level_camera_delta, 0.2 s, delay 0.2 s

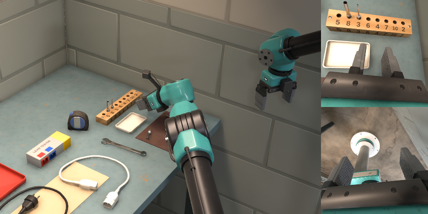R 384 798 1284, 0 100 0, 90 0 44, 94. L -18 976 1524, -66 57 49, 60 0 80, 33. Camera 1047, 2 55 84, 100 -4 0

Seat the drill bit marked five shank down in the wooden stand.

R500500500 L602507494486491482500
